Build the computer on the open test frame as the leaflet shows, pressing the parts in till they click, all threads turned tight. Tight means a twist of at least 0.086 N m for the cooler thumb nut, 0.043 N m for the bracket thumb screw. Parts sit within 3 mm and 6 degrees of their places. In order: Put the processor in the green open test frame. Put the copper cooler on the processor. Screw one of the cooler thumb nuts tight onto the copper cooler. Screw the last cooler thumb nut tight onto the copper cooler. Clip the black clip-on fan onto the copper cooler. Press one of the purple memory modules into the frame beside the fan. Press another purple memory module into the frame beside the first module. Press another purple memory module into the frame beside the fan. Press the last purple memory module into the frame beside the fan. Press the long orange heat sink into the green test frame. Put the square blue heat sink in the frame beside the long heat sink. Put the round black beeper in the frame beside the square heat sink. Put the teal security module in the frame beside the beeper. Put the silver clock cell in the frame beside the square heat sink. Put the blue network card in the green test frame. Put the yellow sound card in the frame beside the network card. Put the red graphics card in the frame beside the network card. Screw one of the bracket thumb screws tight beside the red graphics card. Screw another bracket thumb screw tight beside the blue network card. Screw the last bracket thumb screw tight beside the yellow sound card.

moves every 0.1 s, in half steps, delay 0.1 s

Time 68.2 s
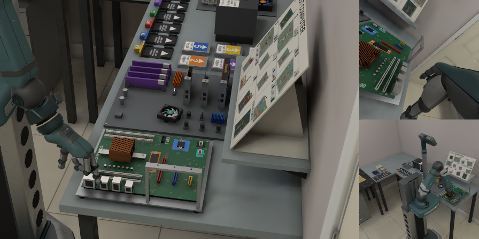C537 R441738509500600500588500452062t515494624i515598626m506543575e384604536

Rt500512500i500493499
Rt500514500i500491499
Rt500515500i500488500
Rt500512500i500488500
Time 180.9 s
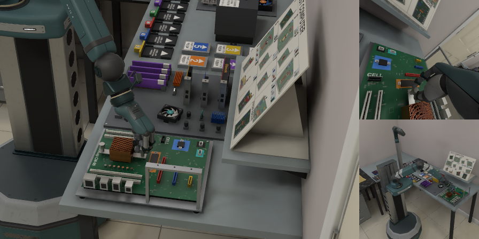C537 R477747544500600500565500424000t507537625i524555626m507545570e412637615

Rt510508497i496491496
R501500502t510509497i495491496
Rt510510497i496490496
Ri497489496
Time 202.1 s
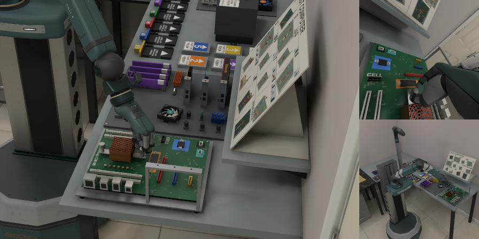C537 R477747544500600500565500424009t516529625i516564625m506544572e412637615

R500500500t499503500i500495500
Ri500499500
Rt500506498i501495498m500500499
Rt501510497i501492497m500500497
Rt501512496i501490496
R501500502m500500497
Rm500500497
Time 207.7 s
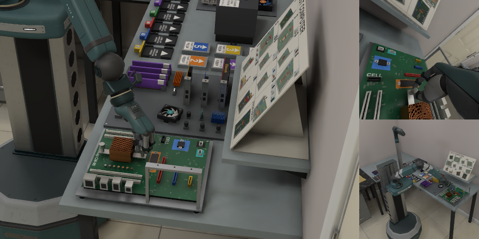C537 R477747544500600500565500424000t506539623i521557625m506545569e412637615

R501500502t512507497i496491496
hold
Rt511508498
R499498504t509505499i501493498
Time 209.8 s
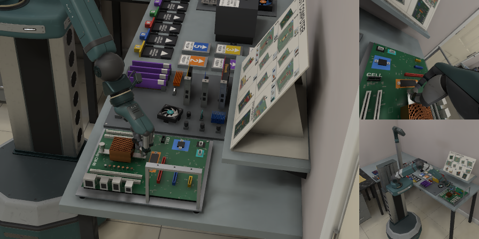C537 R477747544500600500565500424005t515531624i516559626m506543574e412637615

Rt501514497i501491497m500500497
Ri502490497m500500497
Rm500500497
Rm500500497
Rm500500497
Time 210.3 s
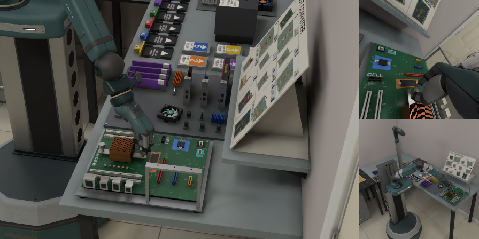C537 R477747544500600500565500424003t515533625i516559626m506544570e412637615

Rm500500497
hold
Rm500500497
hold
Rt502512496m500500497
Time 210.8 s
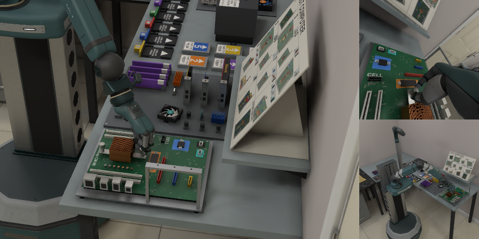C537 R477747544500600500565500424003t515533625i516559626m507544566e412637615

hold
hold
Rm500501498
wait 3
Rt501507498i501493498m500500501
Rt500497500i500503500m500500502
Rt499495500i501505500m500500503
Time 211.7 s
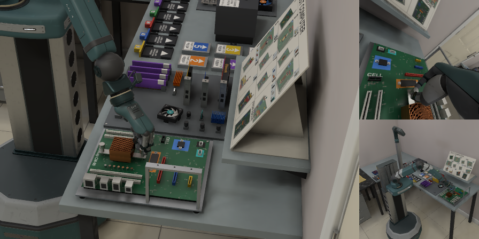C537 R477747544500600500565500424004t515533624i516559626m507545563e412637615

Rt495497500i504503500
R497500499t491501500i509500500m500499502
R497500499t489505500i511495500m500499502
Rt492507500i508494500m500500502
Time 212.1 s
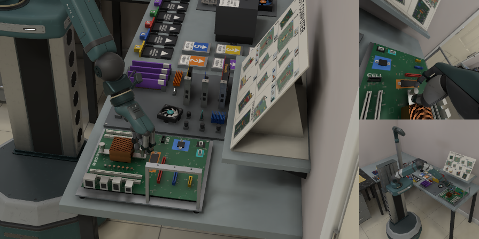C537 R477747544500600500565500424005t507532625i525561626m507544566e412637615

Rt497507499i502493499
Rt505509499i496490498m500500501
Rt509511499i494489497m500500501
Rt510506500i495492498
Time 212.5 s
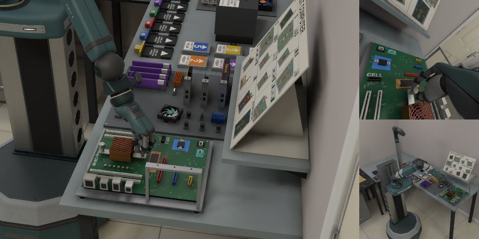C537 R477747544500600500565500424000t505539624i527554625m507544568e412637615

Rm500500501
Rt509505499i496493497
Rt510505498i496492496
Ri496492496
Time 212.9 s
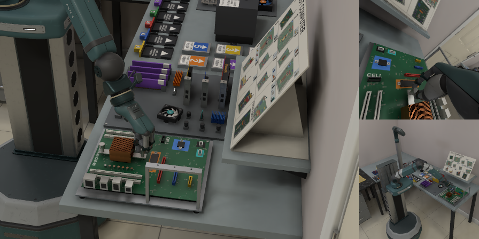C537 R477747544500600500565500424000t507540624i524555626m507544569e412637615

R498500501t511506497i496492496
Ri496491496
Rt512507497i496491496
Rm500500501
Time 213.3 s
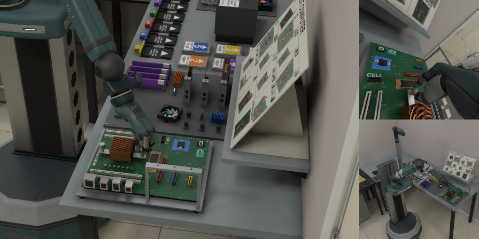C537 R477747544500600500565500424000t507538623i519557626m507544569e412637615

Rt509495501i498502500
Rt508493502i499505501
R501498504t508492501i499506500
Rt501496500i502504500
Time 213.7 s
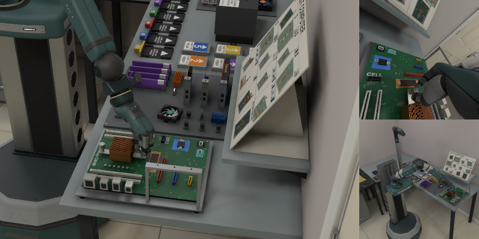C537 R477747544500600500565500424007t515531624i516561626m507544570e412637615

Rt493500500i507501500
Rt488504500i511497500
R497498499t489506500i511494500
Rt494507500i505493500
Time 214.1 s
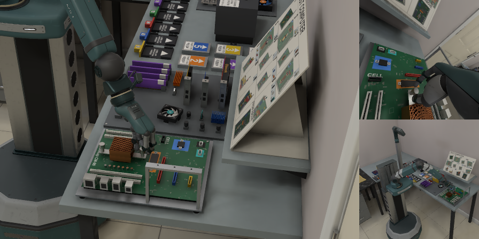C537 R477747544500600500565500424004t505533624i527560626m507544570e412637615

Rt502508500i499491499
Rt508511499i494489497
Rt509510498i494489496
Rt509505499i495492497
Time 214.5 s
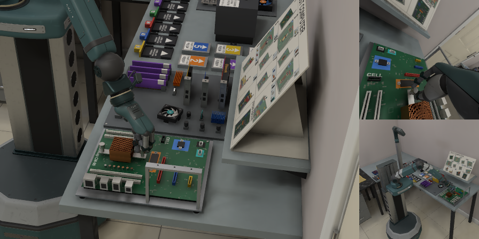C537 R477747544500600500565500424000t505539624i525555626m507544570e412637615

Ri496492497
Rt510506499i496492497
Rt511507498i496492496
Ri496492496
R501500502t512507497i496491496
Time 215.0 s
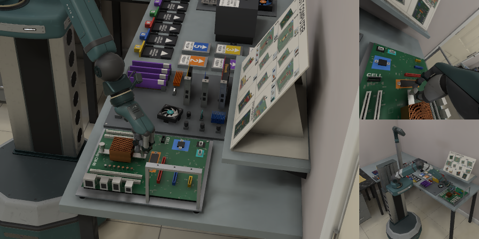C537 R477747544500600500565500424000t506538624i522556626m507544570e412637615

hold
R499498503t513508497i498490496
Ri499490497
Rt509504499i500494498
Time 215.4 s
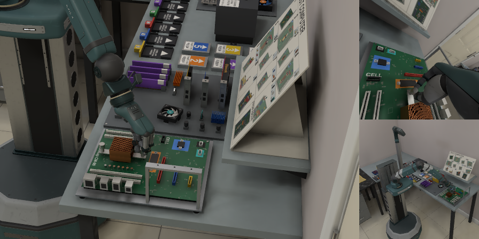C537 R477747543500600500565500424000t508538623i517557625m507544570e412637615

Rt508496501i499502500
Rt508491501i499507500
R501498504
Rt503496500i500504500
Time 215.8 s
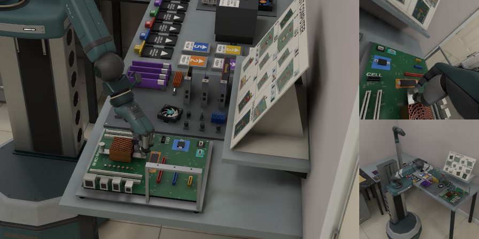C537 R477747544500600500565500424007t514531624i515561626m507544570e412637615

hold
R497500499i501500500
Ri499500500
R497500499t500501500i499500500m500500502
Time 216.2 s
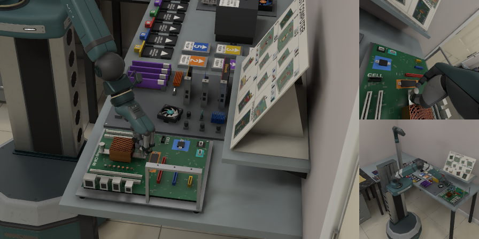C537 R477747544500600500565500424010t515529624i516564626m507544570e412637615

Rm500499504
hold
R500488500m499500502
R500468500m499500501
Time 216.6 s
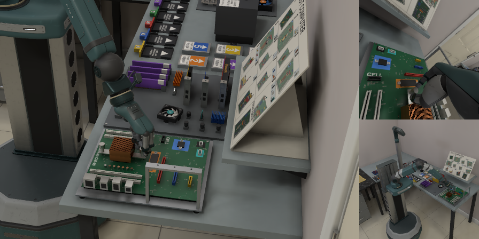C537 R477746544500600500565500424009t515529624i515564626m506543573e412637615

R503460522500498500500m500500501
R504470561500492500500
R508486594500488500500
R511496610500486500500
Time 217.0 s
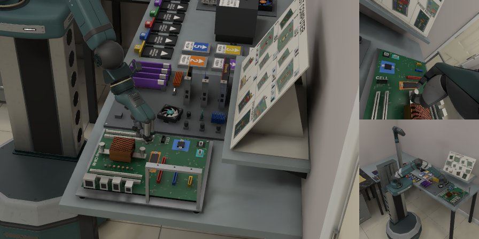C537 R478741551500600500567499426009t515530624i515564626m506543574e411631619

R512504612500484500500
R512506612501484502500
R512506613503484501500
R513506615502484499500
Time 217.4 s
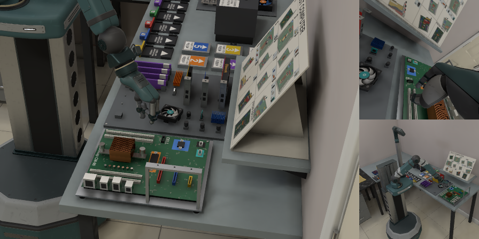C537 R480741577500600500576500435009t515530624i515564626m507543574e412621630

R513506615500482500500
R512506613501480502500
R512506613501480502500
R510508614502480499500
